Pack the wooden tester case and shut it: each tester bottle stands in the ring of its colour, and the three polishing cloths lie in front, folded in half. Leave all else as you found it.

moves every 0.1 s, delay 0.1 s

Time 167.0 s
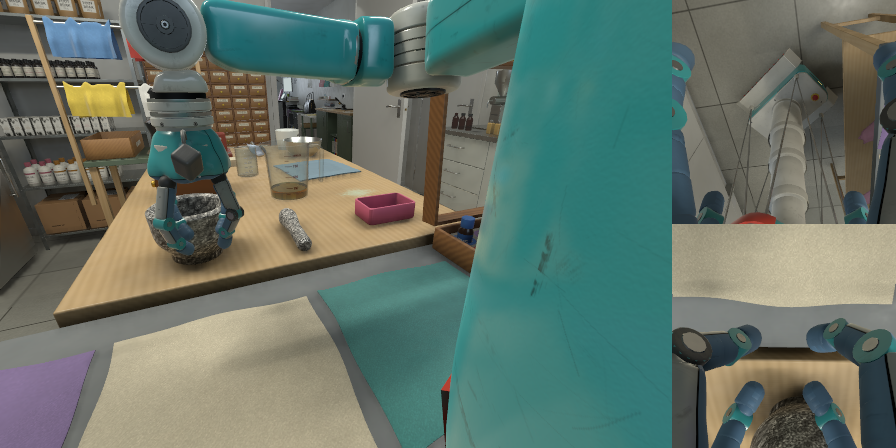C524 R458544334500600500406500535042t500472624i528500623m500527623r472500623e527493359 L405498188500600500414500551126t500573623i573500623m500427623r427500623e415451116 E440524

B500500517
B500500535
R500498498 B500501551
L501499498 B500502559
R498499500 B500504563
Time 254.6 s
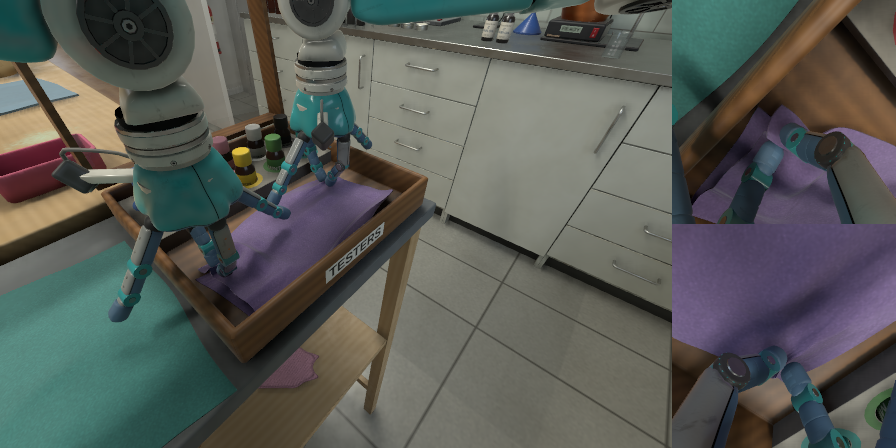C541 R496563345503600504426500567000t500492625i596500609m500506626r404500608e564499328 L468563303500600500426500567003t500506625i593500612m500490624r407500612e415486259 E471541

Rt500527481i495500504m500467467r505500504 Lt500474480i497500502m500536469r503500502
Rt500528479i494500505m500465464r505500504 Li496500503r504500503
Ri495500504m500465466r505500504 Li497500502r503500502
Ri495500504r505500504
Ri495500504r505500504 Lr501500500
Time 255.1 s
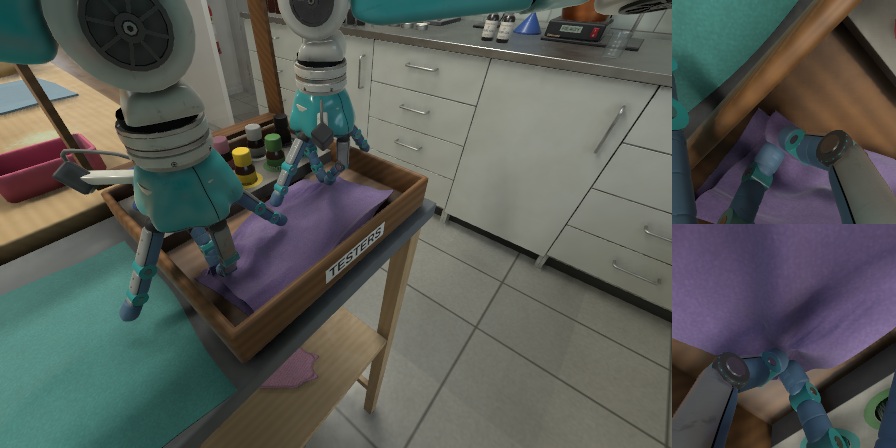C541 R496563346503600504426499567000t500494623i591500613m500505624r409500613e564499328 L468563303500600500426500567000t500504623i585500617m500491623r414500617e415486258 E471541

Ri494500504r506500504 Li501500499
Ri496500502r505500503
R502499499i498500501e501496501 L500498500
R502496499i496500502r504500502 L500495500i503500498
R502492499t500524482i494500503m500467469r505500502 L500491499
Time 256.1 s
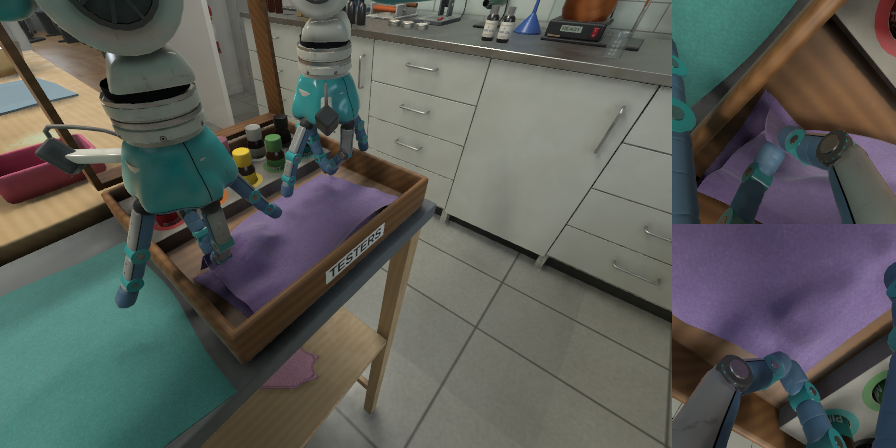C541 R497558345503600504426500567000t500497622i577500621m500504623r423500621e566495329 L468557302500600500426500567000t500504623i582500620m500491623r419500620e414483258 E471541

R502491499t500520484i496500501m500470473r503500501 L500492499
Rt500514489i494500502m500478482r506500502
Rt500507494i494500502m500487490r506500502
Rt500500499i495500502m500496497r505500502
Rt500500499i504500499m500497498r495500499
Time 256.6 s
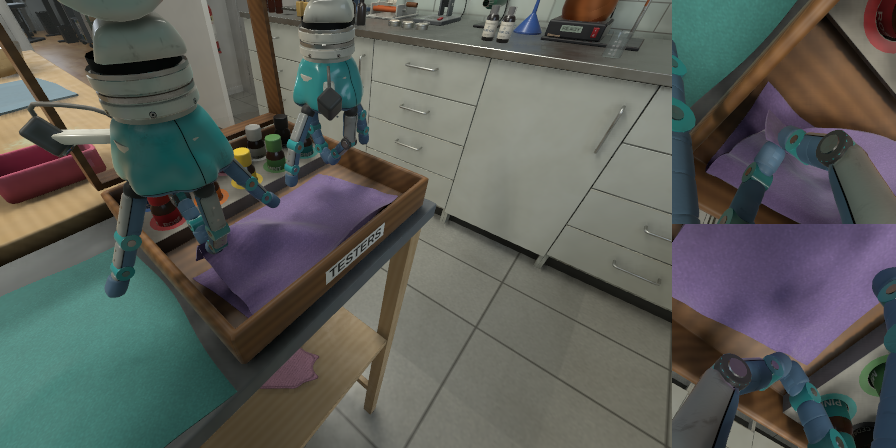C541 R498554345503600504426500567000t500497622i571500623m500504623r429500623e567494329 L468554302500600500426500567000t500504623i582500620m500491623r419500620e413481258 E471541

Ri510500496m500497498r490500496
R500501499t500499499i511500495m500499498r489500495
R500503498t500492500i512500494m500507500r489500494
R500505498t500484501i516500490m500516501r486500492
R500506499t500483501i515500490m500518501r486500491
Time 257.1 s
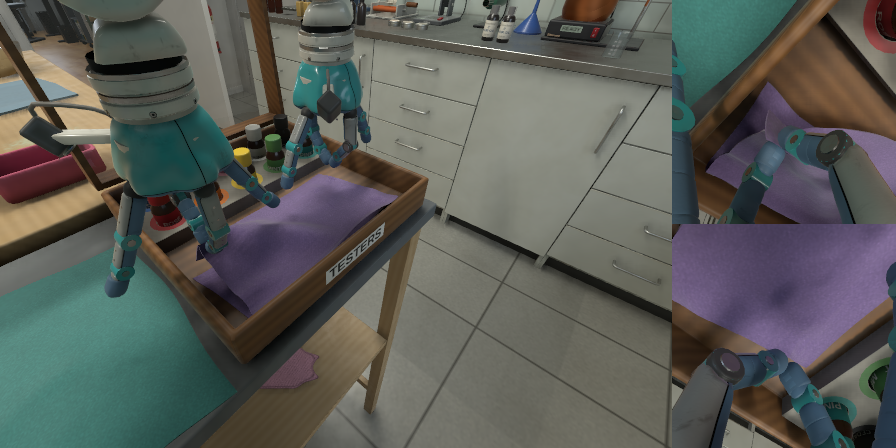C541 R498555344503600504426500567000t500493622i581500619m500506622r420500619e567494329 L468554302500600500426500567000t500504623i582500619m500491623r419500620e413481258 E471541

R500507499t500489501r489500492
R500507498t500496500i506500495m500507500
R500507498m500502500r496500497
R500506499t500501500
R500506499
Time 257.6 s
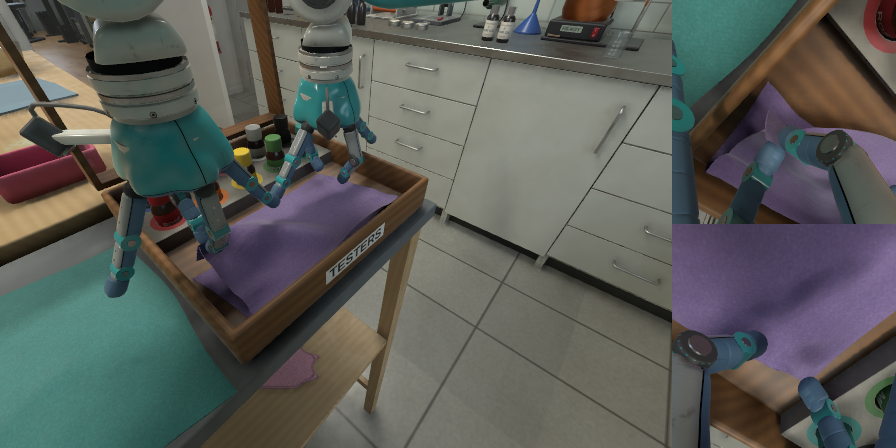C541 R497560344503600504426500567032t500477623i596500609m500523623r405500609e566497328 L468554302500600500426500567000t500504623i582500619m500491623r419500620e413481258 E471541

R500506499
R500505499m500499500
R500504499t500501500
R501502499m500499500
R501501499m500498500
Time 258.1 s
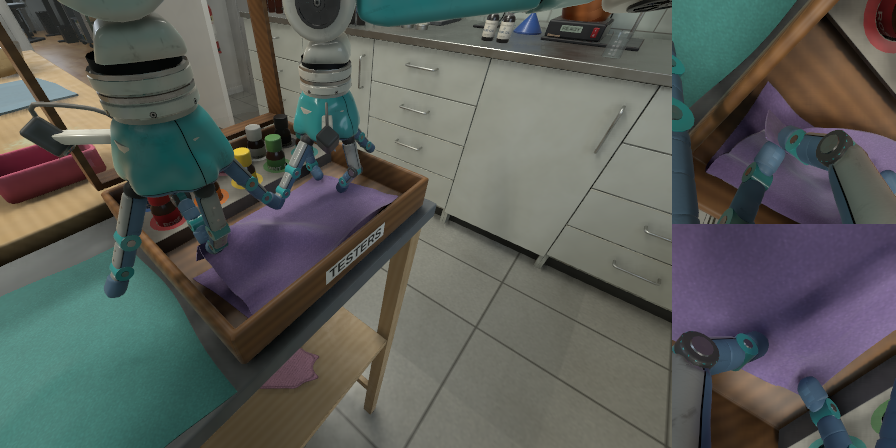C541 R497563344503600504426500567031t500478623i596500609m500522623r405500610e566498328 L468554302500600500426500567000t500504623i582500619m500491623r419500620e413481259 E471541

R501502500t500504499i499500501m500493498r500500499
Rt500507497i496500503m500488495r503500502
Rt500506498i493500505m500490496r505500504
Rt500503500m500496499r504500503
Rt500499501i495500504m500502501
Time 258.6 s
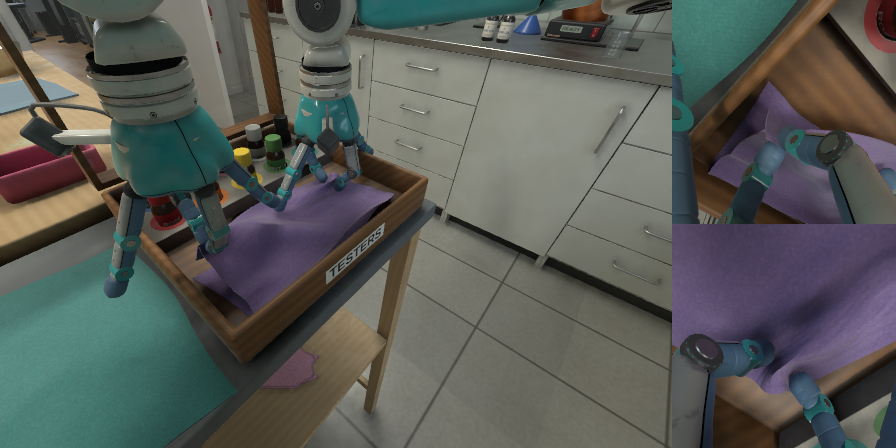C541 R497564344503600504426500567015t500484620i592500612m500513620r410500614e566499328 L468554302500600500426500567000t500504623i583500619m500491623r419500620e413481259 E471541

Ri496500503m500503502r499500500
Rt500498502m500503502r498500498
Rt500498502i499500500m500503502r496500497
Rt500497502i503500498r497500498
Rt500498501i504500497
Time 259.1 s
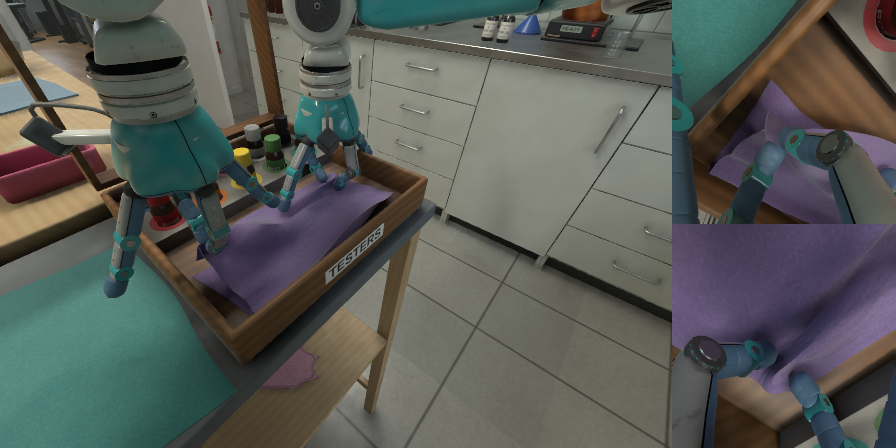C541 R497564344503600504426500567016t500485621i587500616m500514621r410500614e566499328 L468554302500600500426500567000t500504623i583500619m500491623r419500620e413481259 E471541

Rt500500501i505500497m500499500r498500498
Rt500507497i501500499m500488494r499500499
Rt500516491i497500502m500477485r501500500
Rt500520487i495500504m500471479r502500502
R500499499t500513492i494500504m500482487r503500502
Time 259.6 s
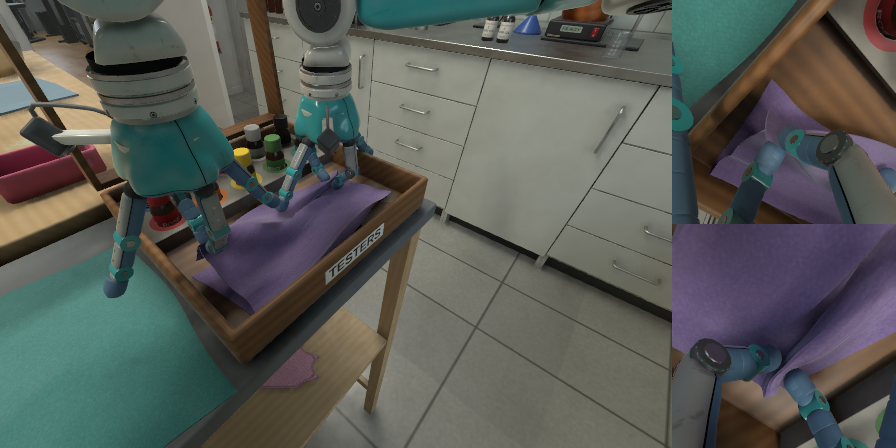C541 R497564344503600504426500567002t500491619i590500614m500506617r410500614e566499328 L468554302500600500426500567000t500504623i583500619m500491623r419500620e413481259 E471541

Rt500507496i494500504m500489494r504500503
Rt500504499m500495498r504500503
Ri494500503m500494498r504500503
Rt500508496m500490495r503500502
Rt500511494i495500503m500486492
Rt500514492i494500503m500483488
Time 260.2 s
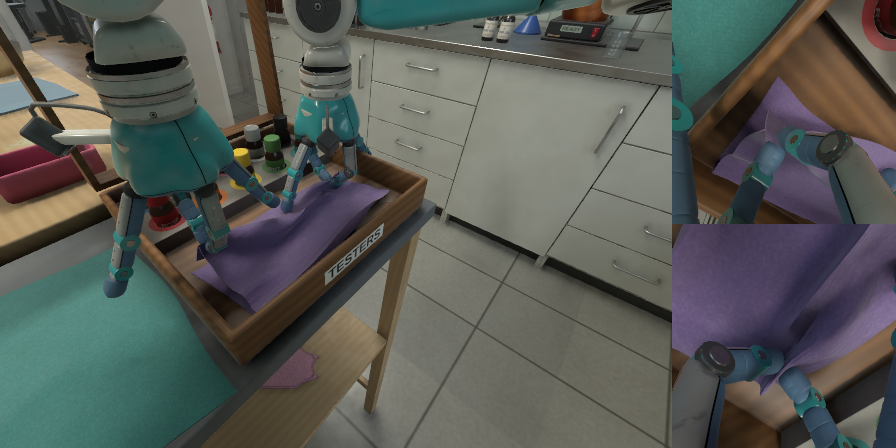C541 R497564344503600504426500567001t500491620i582500619m500505618r414500617e566499328 L468554302500600500426500567000t500504623i583500619m500491623r419500620e413481259 E471541

Rt500516490m500480485
Rt500518488i496500502m500477482
Rt500519487i496500502m500475480
Ri496500502
Rt500519486
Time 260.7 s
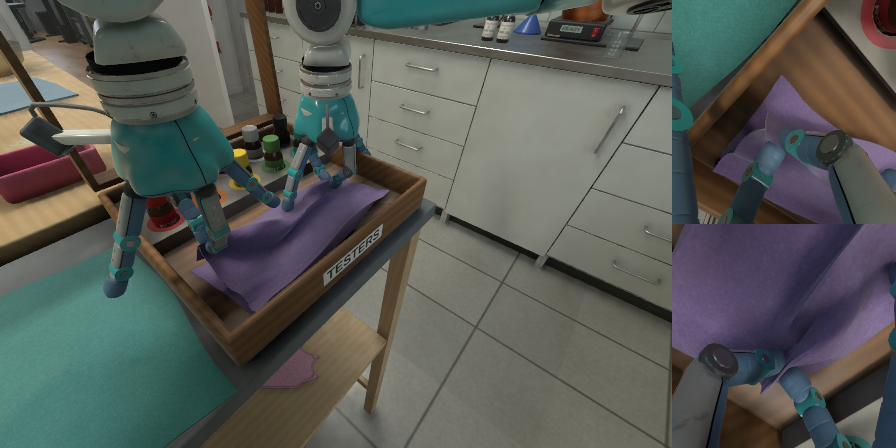C541 R497564344503600504426500567000t500492621i580500620m500505619r415500617e566499328 L468554302500600500426500567000t500504623i583500619m500491623r419500620e413481259 E471541

Rm500475479
Ri496500502
hold
hold
hold
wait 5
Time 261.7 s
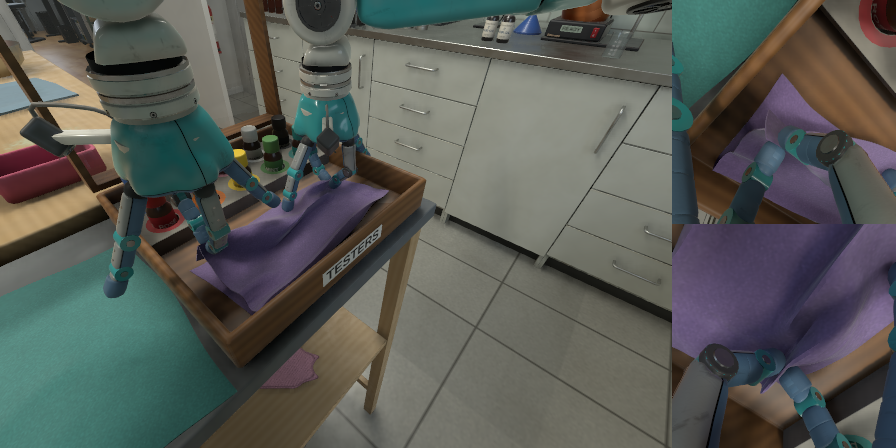C541 R497564344503600504426500567000t500492621i580500620m500505619r416500618e566499328 L468554302500600500426500567000t500504623i583500619m500491623r419500620e413481259 E471541

hold
hold
hold
hold
hold
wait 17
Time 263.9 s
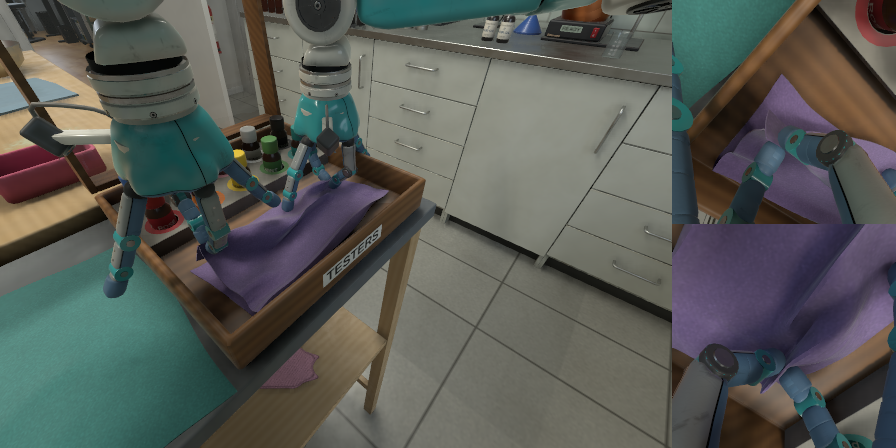C541 R497564344503600504426500567000t500492621i579500620m500505619r416500618e566499328 L468554302500600500426500567000t500504623i583500619m500491623r418500620e413481259 E471541

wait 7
R502497500
R502494501
R502491501t500517488i496500502m500477482
R501488501t500511493i497500501m500485490 L500497500
R501486500t500507496m500491495
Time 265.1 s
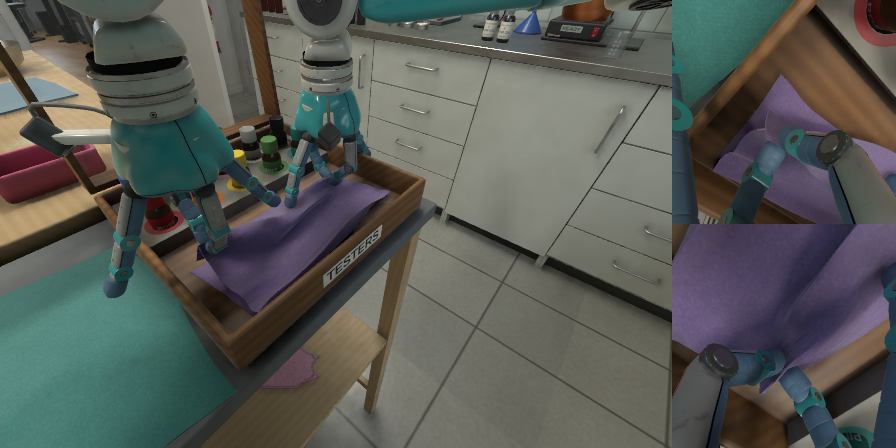C541 R498562344503600504426500567000t500492621i576500622m500505619r417500619e567498328 L468554302500600500426500567000t500504623i583500619m500491623r418500620e413481258 E471541

R502486500 L500496500
R502486499 L499496500
R502485499i501500500m500490494 L499495500
R502486499 L500495499
R501488498 L500495499
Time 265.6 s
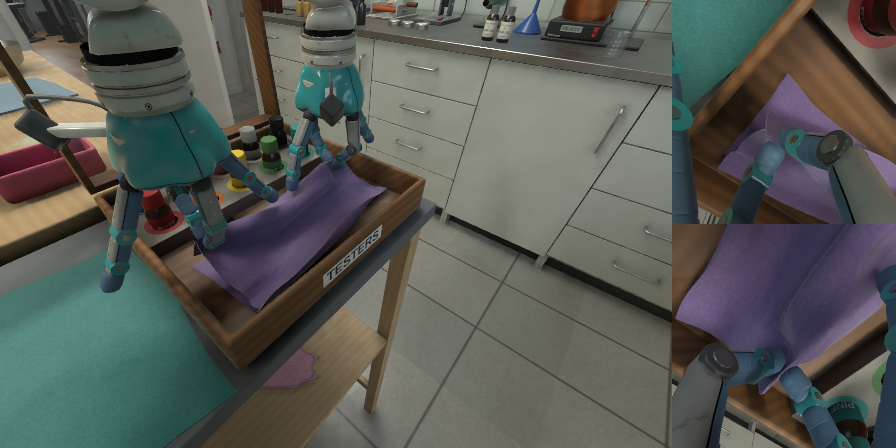C541 R498555345503600504426500567001t500491621i574500622m500506620r417500619e568494329 L468553303500600500426500567000t500504623i583500619m500491623r418500619e413480258 E471541

R500492498 L500496500
R500496499
hold
hold
hold
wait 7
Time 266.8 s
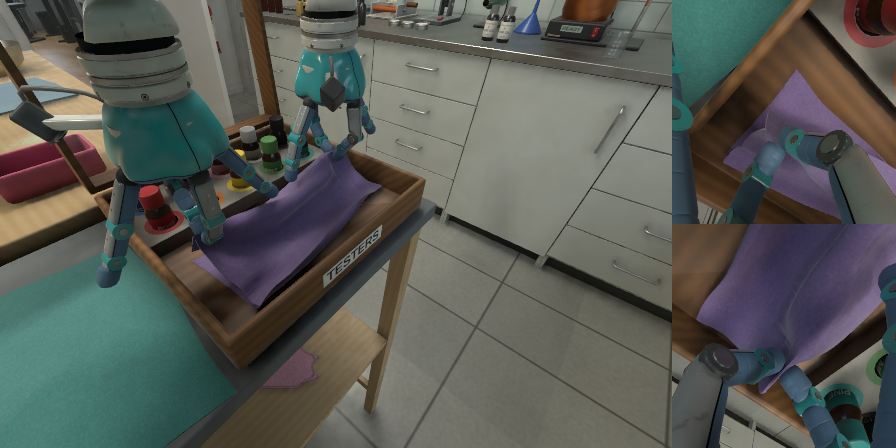C541 R499552344503600504426500567001t500491621i575500622m500506620r417500619e568493330 L468552303500600500426500567000t500504623i583500619m500491623r417500619e413480258 E471541

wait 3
R501496499 L501496498
R502494498 L501494498
R503490497 L502491498
R504488496 L503488497
R505486496 L504486496
R506485495 L505485496
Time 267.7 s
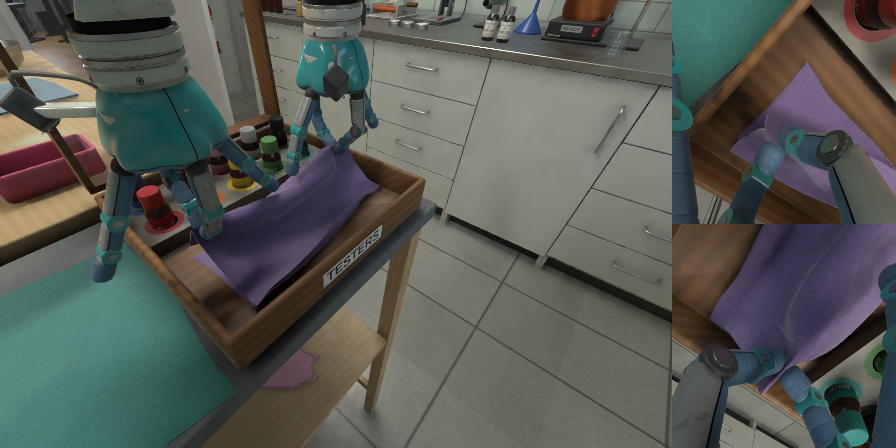C541 R500549343503600504426500567001t500491621i575500622m500506620r417500619e570492330 L468549302500600500426500567000t500504623i583500619m500491623r417500619e413478259 E471541

R506485495 L505485495
R506486494 L506486494
R507486494 L506486494
R508486494 L507486494
R508487493e508491501 L507487494
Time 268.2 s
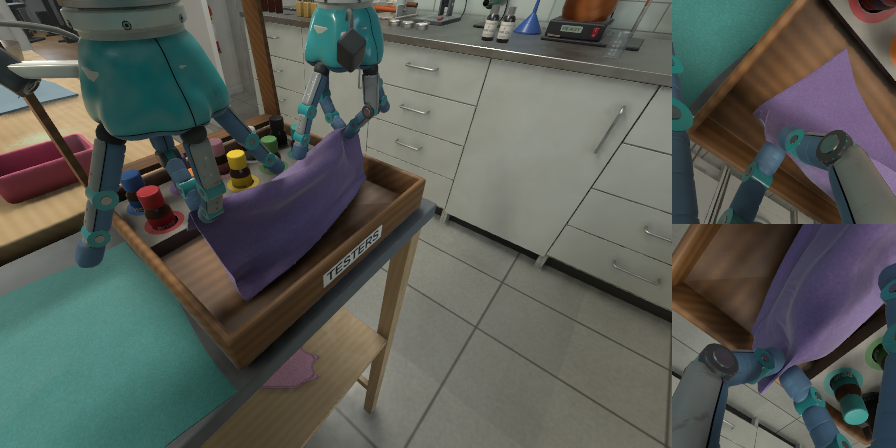C541 R503542341503600504426500567001t500491621i575500622m500506620r417500619e573488330 L471542300500600500426500567000t500504623i583500619m500491623r417500619e412474259 E471541

R508487493 L507487494
R507488493 L507488494
R507489493 L506489494
R506492495 L505492495
R503494497 L504494497
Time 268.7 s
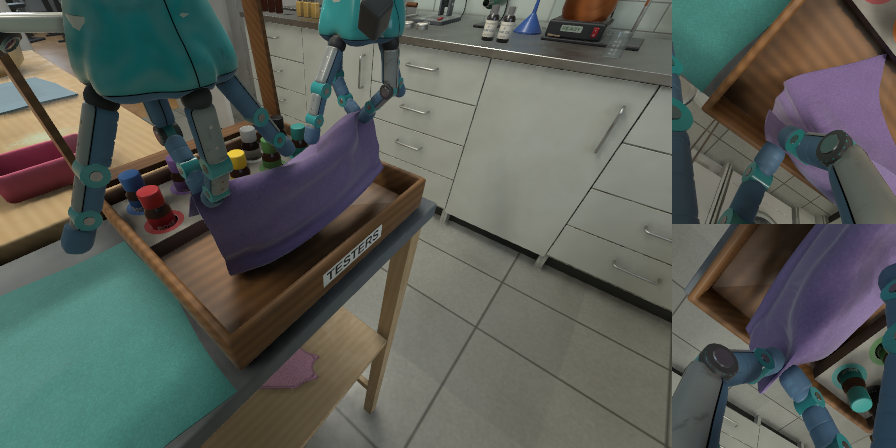C541 R507536338503600504426500567001t500491621i575500622m500506620r417500619e577484331 L475536297500600500426500567000t500504623i583500619m500491623r417500619e413470259 E471541

R502496498
R501498499 L501498499
hold
R500499499
hold
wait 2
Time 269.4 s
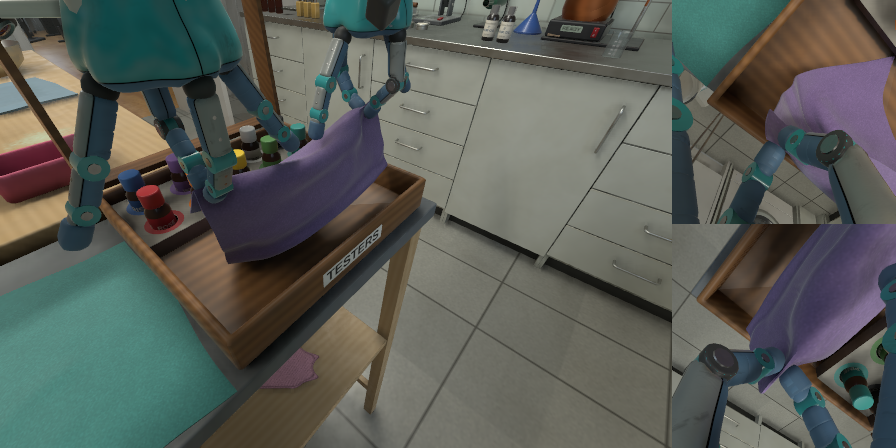C541 R507534337503600504426500567001t500491621i575500622m500506620r417500619e578484331 L475534296500600500426500567000t500504623i583500619m500491623r417500619e414469260 E471541

hold
R503499498 L502499498
R506499497 L504499497
R509500495 L507500497
R512500493 L509500496
R514501493 L510501496
R515502493 L511503496
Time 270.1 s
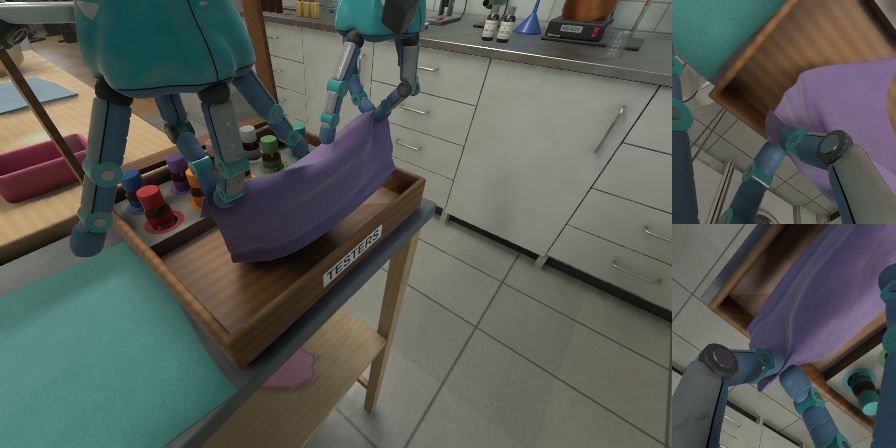C541 R511535335503600504426500567001t500491621i575500622m500506620r417500619e582484330 L478535295500600500426500567000t500504623i583500619m500491623r417500619e415470260 E471541

R512507495 L508507497
R506511498 L504509499
R499513501 L499510502
R494512505 L496509503
R491510508 L495508504
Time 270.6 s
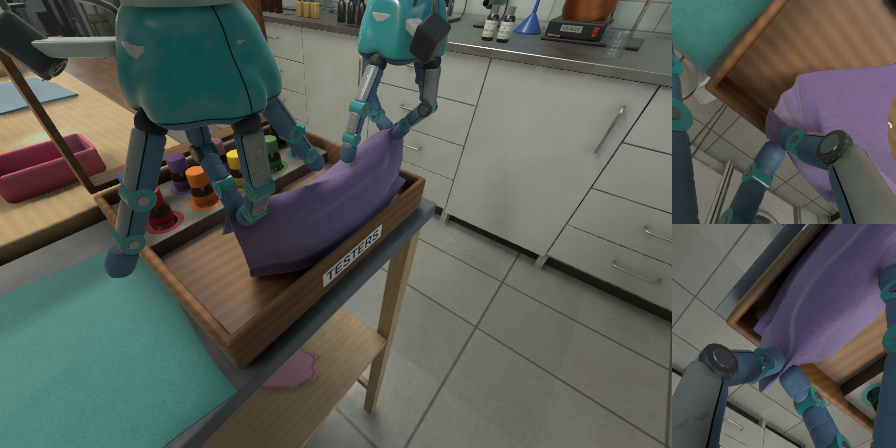C541 R515540334503600504426500567001t500491621i575500622m500506620r417500619e586486328 L481539295500600500426500567000t500504623i583500619m500491623r417500619e418472261 E471541

R490509508 L493507506
R489508508 L492505506
R489508509 L492504506
R489508509 L493505507
R490508509 L493505507
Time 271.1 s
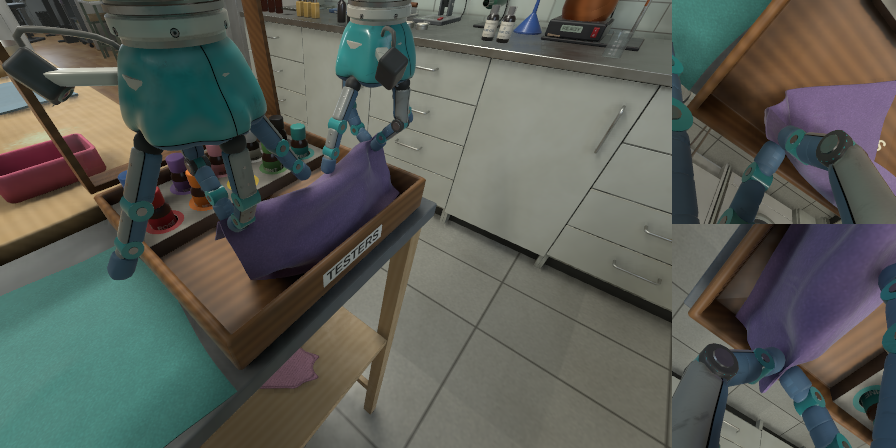C541 R510546339503600504426500567001t500491621i575500622m500506620r417500619e580489329 L477543298500600500426500567000t500504623i583500619m500491623r417500619e417475261 E471541

R490508508 L492505506
R490508508 L492505506
R490509508 L492504506
R490509508 L492504506
R490508509 L493505506
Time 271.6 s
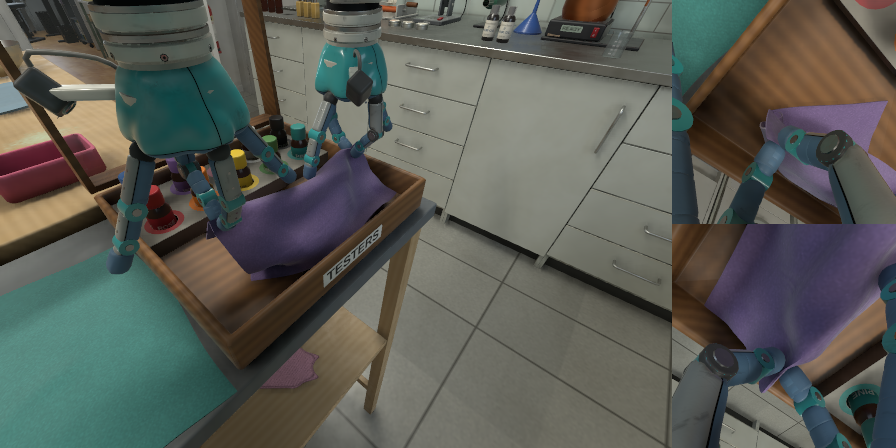C541 R504551344503600504426500567001t500491621i575500622m500506620r417500619e574492329 L473547302500600500426500567000t500504623i583500619m500491623r417500619e416477260 E471541

R490509508 L493505506
R494511504 L493505506
R499512500 L494506505
R504511496 L499507501
R507510494 L503507498
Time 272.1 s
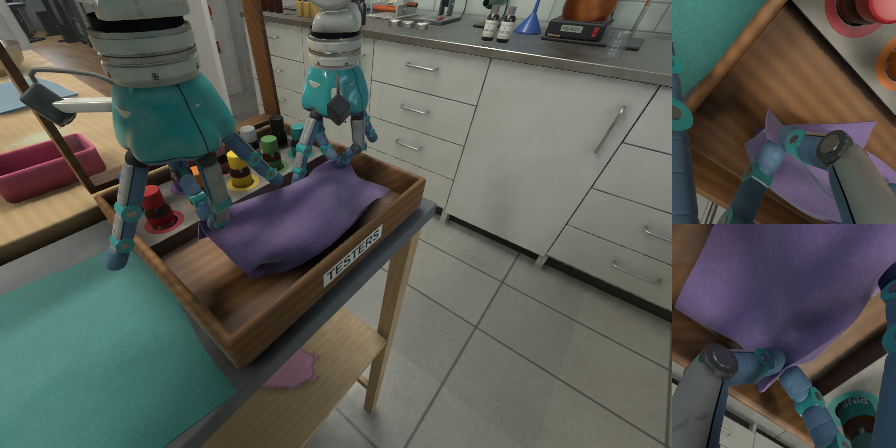C541 R500557347503600504426500567001t500491621i575500622m500506620r417500619e569495329 L469550306500600500426500567000t500504623i583500619m500491623r417500619e415479259 E471541

R506507494 L504505497
R504504496 L503502497
R503501498
hold
hold
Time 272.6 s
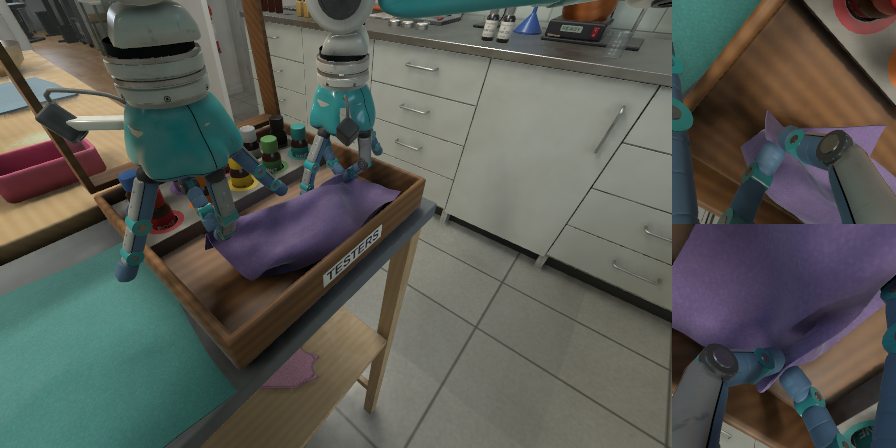C541 R502561345503600504426500567001t500491621i575500622m500506620r417500619e571497328 L470553305500600500426500567000t500504623i583500619m500491623r417500619e416480260 E471541

R500498499 L500499499
Rr498500498
R500497499t500504497i505500497m500495497r496500497
Rt500497500i514500492m500505501r493500495
R501496499t500492502i514500492m500511503r487500490
R501495499t500491503i511500493m500513504
R500493500t500493502i510500492m500509503r491500493
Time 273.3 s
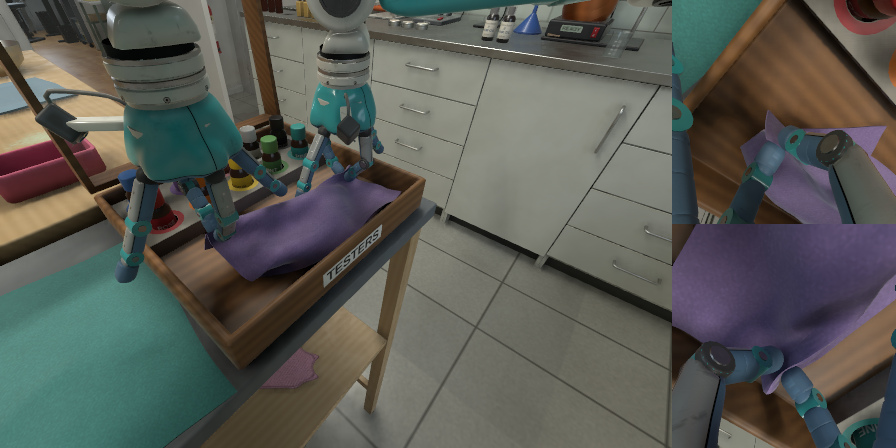C541 R502561345503600504426500567007t500488621i586500617m500509620r414500617e571497328 L470553305500600500426500567000t500504623i583500619m500491623r417500619e416481260 E471541

R500492500t500497500
R500492499i506500495r495500495
R500493499r497500497
hold
Rr497500497
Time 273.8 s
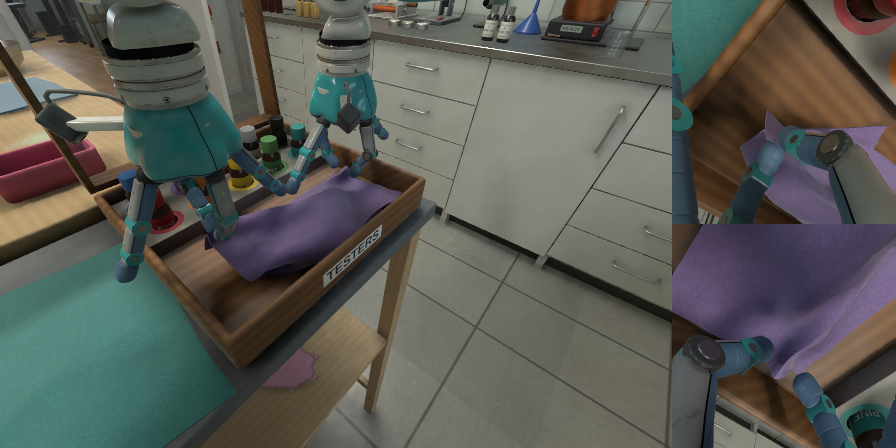C541 R502558345503600504426500567023t500482623i596500609m500518623r406500610e571496328 L470553305500600500426500567000t500504623i583500619m500491623r417500619e416481260 E471541

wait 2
R500498499t500496501m500504500 L500497499
R499497499 L500494498
R498496499t500497500 L498491498
R498496499t500499500 L497489498
R498495499 L497487498
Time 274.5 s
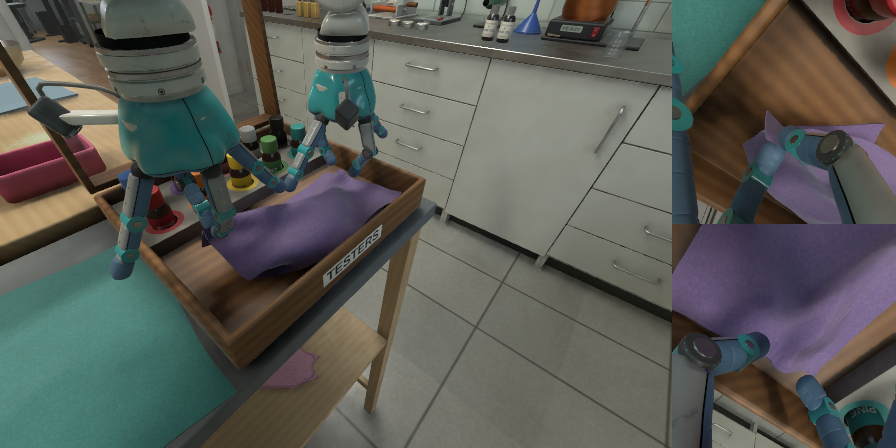C541 R502557345503600504426500567029t500478623i597500608m500521623r406500611e571495329 L469551305500600500426500567000t500504623i583500619m500491623r417500619e415479259 E471541

R498495499 L497485498
R498495499 L497485498
R498495499 L497486498
R498495499 L496487498
R498495499 L497488498
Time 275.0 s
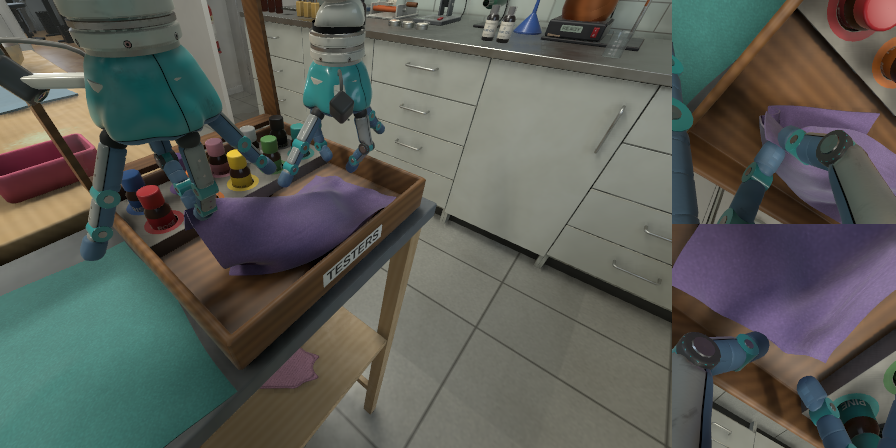C541 R500555345503600504426500567030t500478623i597500608m500521623r406500611e570495329 L467544304500600500426500567000t500504623i583500619m500491623r417500619e412475259 E471541

L499490499
R499497499 L499493499
L499496499
hold
hold
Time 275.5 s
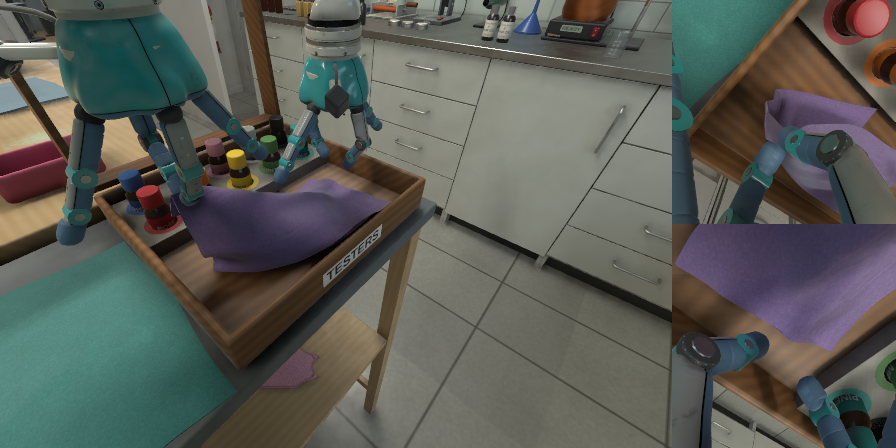C541 R499554345503600504426500567030t500478623i597500608m500522623r406500611e569494329 L466541304500600500426500567000t500504623i583500619m500491623r417500619e411473258 E471541

L501497498
L502494497
L502491496
L502489495
L502487495
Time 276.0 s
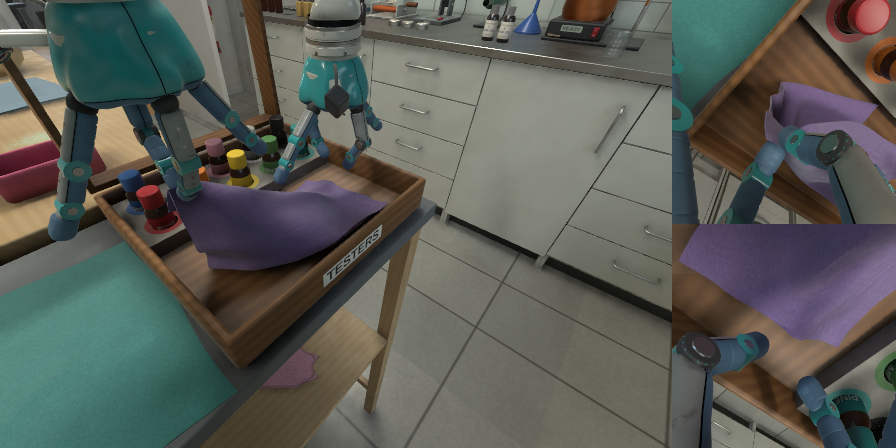C541 R500554345503600504426500567030t500478623i597500608m500522623r406500611e569494329 L466538303500600500426500567000t500504623i583500619m500491623r417500619e410472258 E471541

L503486494
L503485494
L502485494
L502486494
L503488494
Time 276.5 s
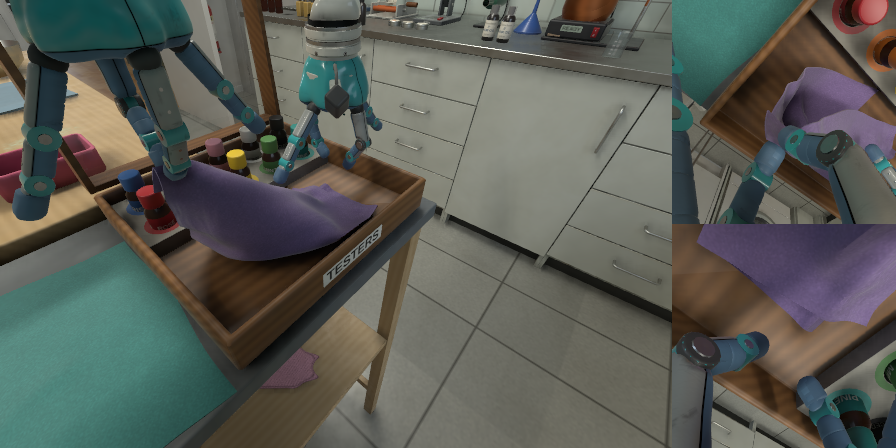C541 R500554345503600504426500567030t500478623i597500608m500522623r406500611e569494329 L468531300500600500426500567000t500504623i583500619m500491623r417500619e409468258 E471541

L503491496
L502493497
hold
hold
hold
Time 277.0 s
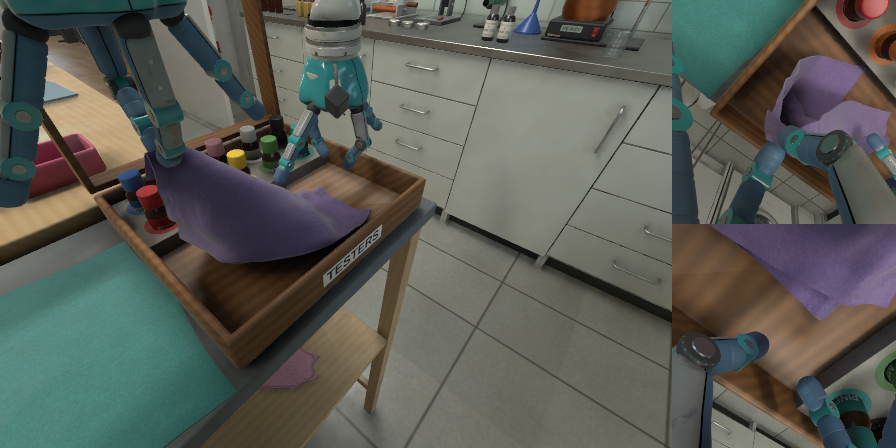C541 R500554345503600504426500567030t500478623i597500608m500522623r406500611e569494329 L468528299500600500426500567000t500504623i583500619m500491623r417500619e409466257 E471541

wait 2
R499499497t500501499m500498499r498500498 L500499499
R496499495500501500500t500508497i498500502m500489496r499500499 L499499498
R492499492499503501500t500503500i500500501m500497500r498500498e494498501 L498500498
R488499489499505501500t500505498i499500501m500493497e491500500 L498501498
R486498487499505501500t500513494i497500502m500482490r500500499 L498502498
R486499486499505501500t500501500i500500499m500498500r497500497 L498501497
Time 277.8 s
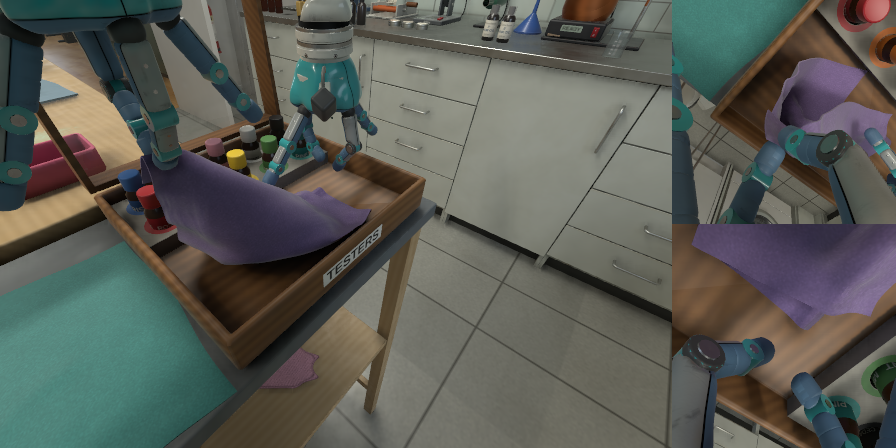C541 R496554342503600503429500570020t500483622i596500609m500516622r407500611e566494329 L468529298500600500426500567000t500504623i583500619m500491623r417500619e408466257 E471541

R486499486498506502500t500506498i499500500m500491496r498500499 L498501497
R486499486498506502500t500495503i504500497m500506504r495500496 L498501497
R486500486499505501500t500495503i503500497m500509505r497500497 L498502498
R487501487500503501500r497500497 L498502498
R491507491500502500500i503500497 L498501498
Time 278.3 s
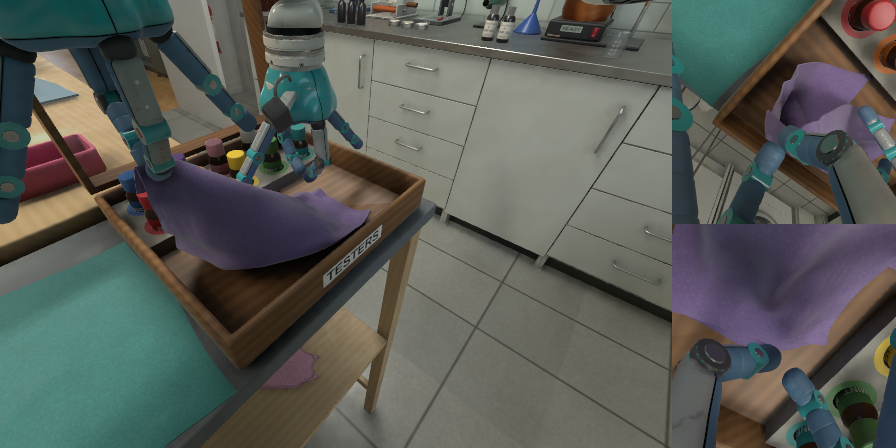C541 R488555334500600500436500577010t500487621i592500612m500510620r405500610e560497328 L466530297500600500426500567000t500504623i583500619m500491623r417500619e407467256 E471541

R495512495i504500496 L498501498
R498511497m500501500 L499500498
R500507498 L499500498
hold
hold
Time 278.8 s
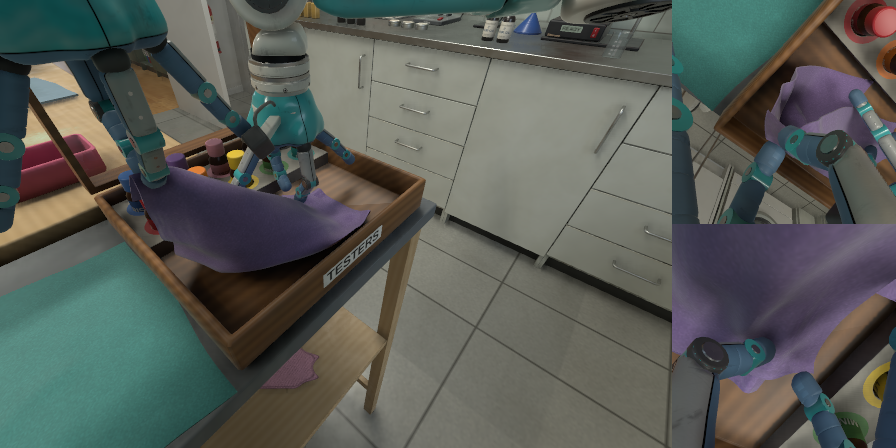C541 R485560332501600500438500578020t500483623i592500612m500517623r404500608e557500327 L465531297500600500426500567000t500504623i583500619m500491623r417500619e406467256 E471541

hold
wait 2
R500501500
R500504500
R500505499
R500504499
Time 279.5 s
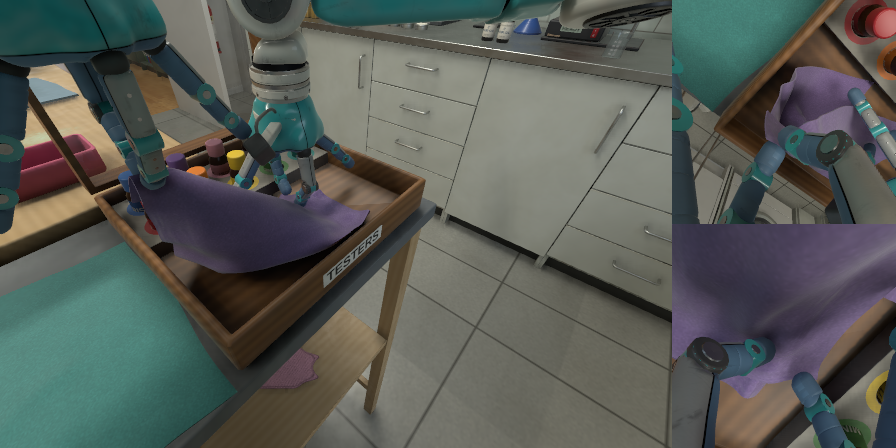C541 R485561332500600500438500578020t500483623i592500612m500517623r404500608e557501326 L465532297500600500426500567000t500504623i583500619m500491623r417500619e406467256 E471541

R500503500
R500503500
hold
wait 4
Rt500504500m500495500
hold
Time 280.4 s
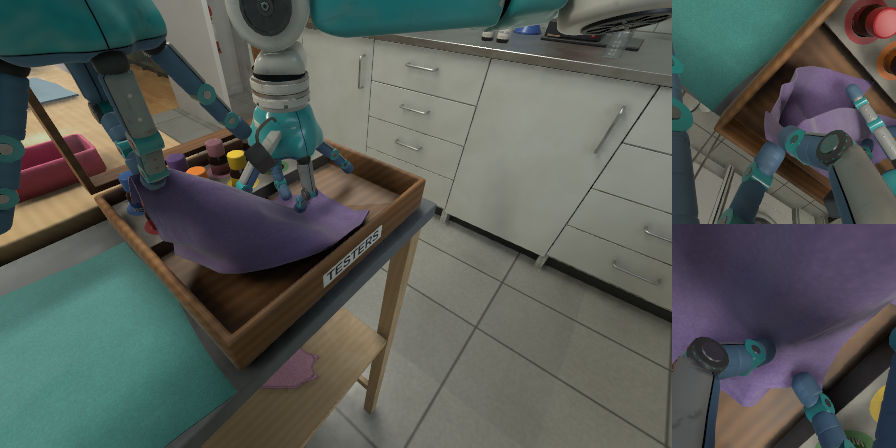C541 R485563332501600500438500578020t500483623i592500612m500516623r404500608e557502326 L465532297500600500426500567000t500504623i583500619m500491623r417500619e406467256 E471541

Rt500505500
Rt500505500m500495500
Rt500505500m500495500
Rt500505500m500495500
Rt500505500m500494500
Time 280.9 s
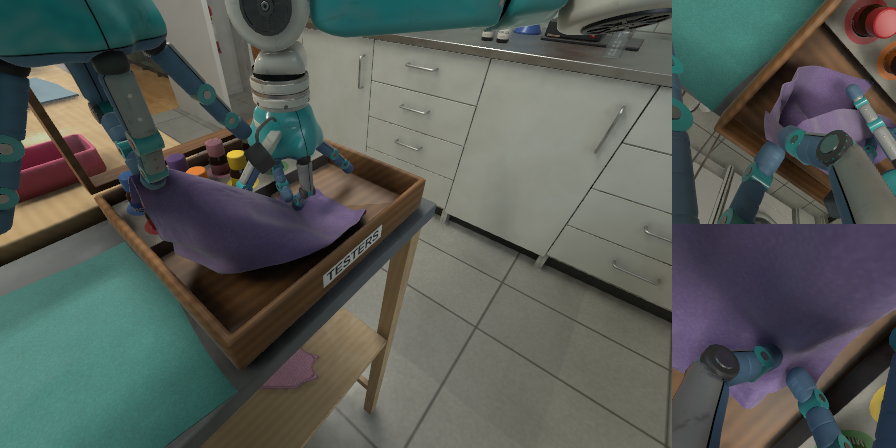C541 R485563332500600500438500578007t500490623i592500612m500511624r404500608e557502326 L465532297500600500426500567000t500504623i583500619m500491623r417500619e406467256 E471541

Rt500505500m500494500
Rt500505500m500493501
Rt500506500m500492501
Rt500507499m500492499
Rt500508495m500487494r501500501
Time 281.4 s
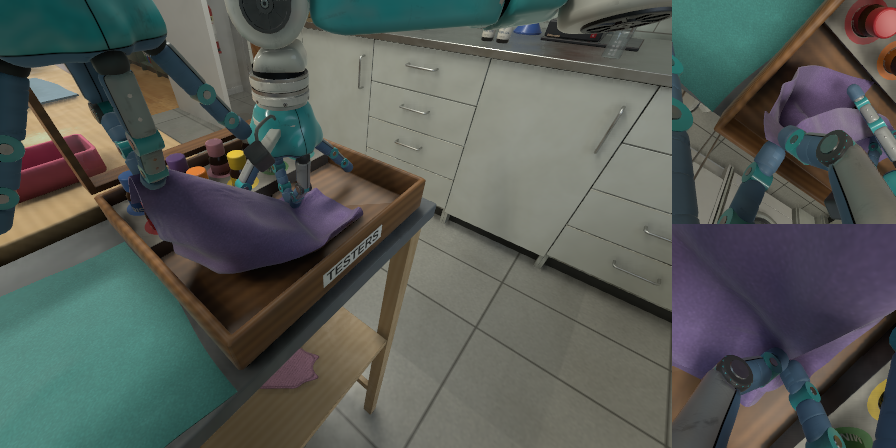C541 R485563332500600500438500578000t500495625i592500612m500505626r404500608e557502326 L465532297500600500426500567000t500504623i583500619m500491623r417500619e406467256 E471541

Rt500518488i501500499m500471482r504500503
Rt500526479i499500501m500458467r505500504
Rt500527478i496500503m500456463r505500504
Rt500526479i496500503r505500504
R501502499i496500503r505500504
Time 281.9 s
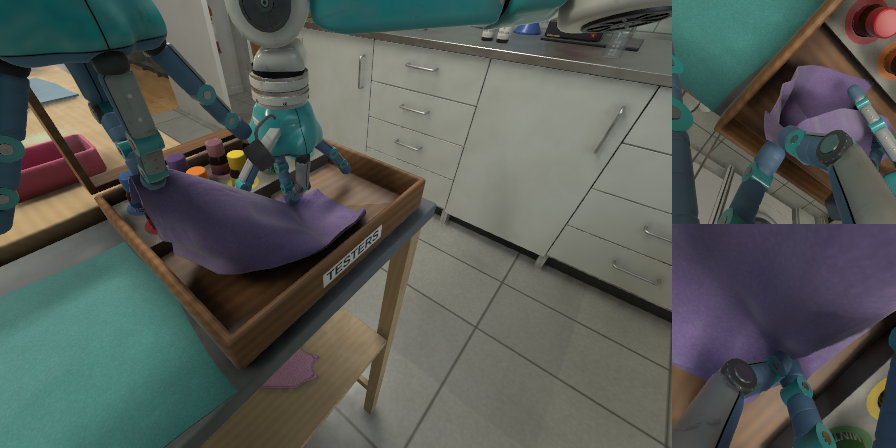C541 R485563332500600500438500578000t500498623i590500614m500503627r408500612e557502326 L465532297500600500426500567000t500504623i583500619m500491623r417500619e406467256 E471541

Ri495500503r506500504
R501500499r506500504
R502498499r506500504
R502494499i496500502r506500503
R502490499i495500503r506500503
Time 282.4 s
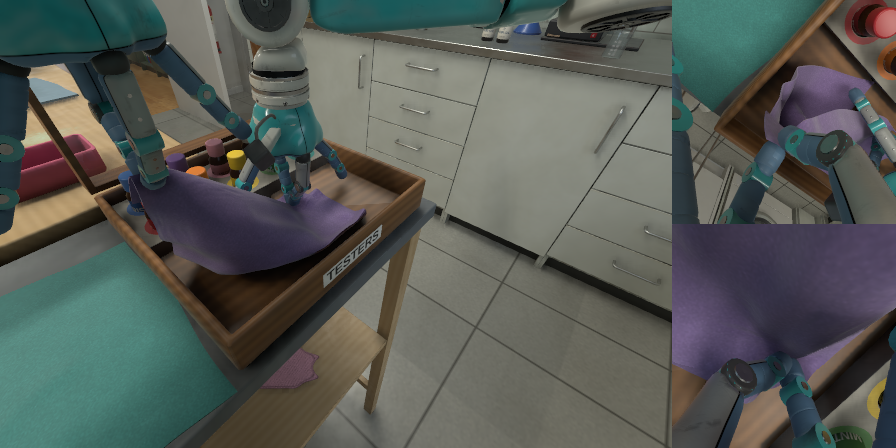C541 R485562332500600500438500578000t500498623i584500618m500503627r416500617e557502326 L465532297500600500426500567000t500504623i583500619m500491623r417500619e406467256 E471541

R502486499r506500503
R502485498i496500502r504500502
R503485499i498500501r504500502
R503484500
R503487499i499500500
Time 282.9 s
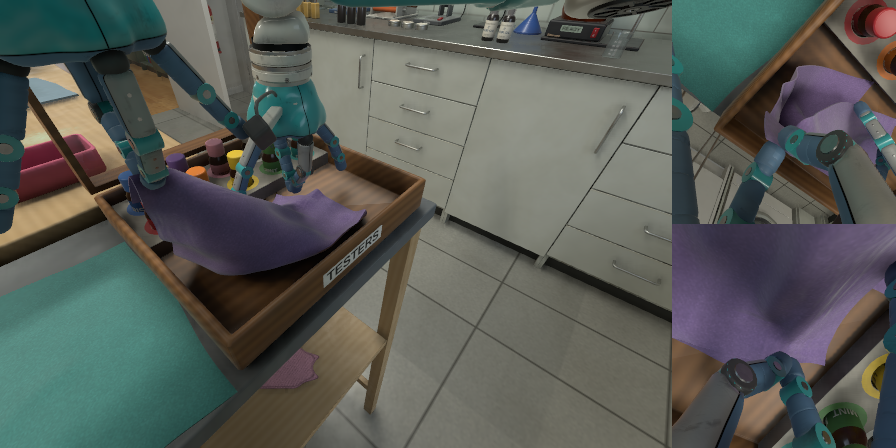C541 R486556332500600500438500578000t500498623i578500621m500503627r424500621e559498328 L465532297500600500426500567000t500504623i583500619m500491623r417500619e406467256 E471541

R502493499
Rt500499499i503500498m500498498r495500498
Rt500498500i510500494m500501497r489500494
R500499499t500498499i513500492r486500492
Rt500502498i512500493m500497495r488500492
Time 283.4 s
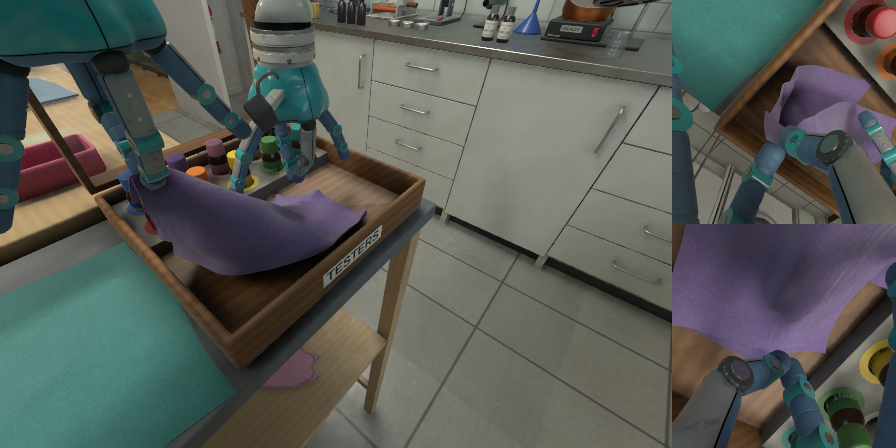C541 R487553332500600500438500578000t500495624i580500619m500505627r420500620e559497328 L465532297500600500426500567000t500504623i583500619m500491623r417500619e406467256 E471541

Rt500503498i507500496m500494495r493500495
Rt500503498i502500499m500493495r498500498
R500500499t500498500i500500499m500498498r498500499 L501498498
R500501498499499500500t500489501i503500498m500508499r496500497 L502498497
R499503498499498499500t500483501m500514500r495500496 L504498495
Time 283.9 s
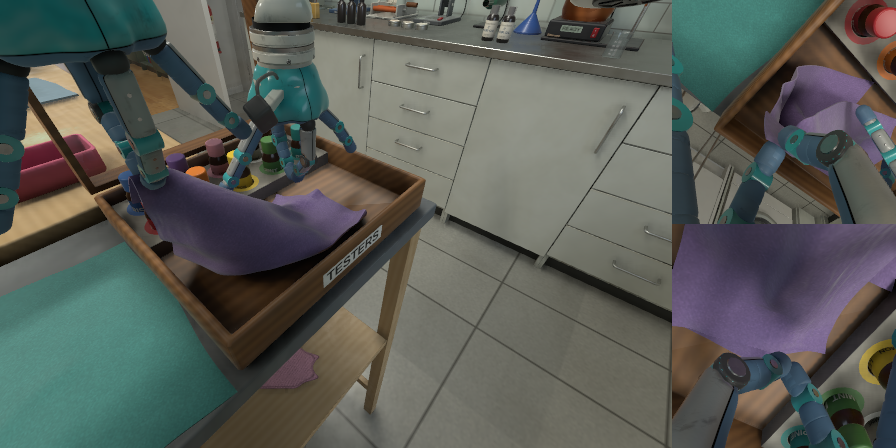C541 R487553332500600500438500578000t500496622i591500613m500506624r409500613e559498328 L465531297500600500426500567000t500504623i583500619m500491623r417500619e406467256 E471541

R498504498499498499500i507500494m500514500 L505498494
R498505498499499499500t500492500r497500497 L505498493
R499506497499499498500i503500497m500504500 L505498492
R498506497499498498500i501500499 L507497492
R497505497499499498500t500501500r498500498 L506497494
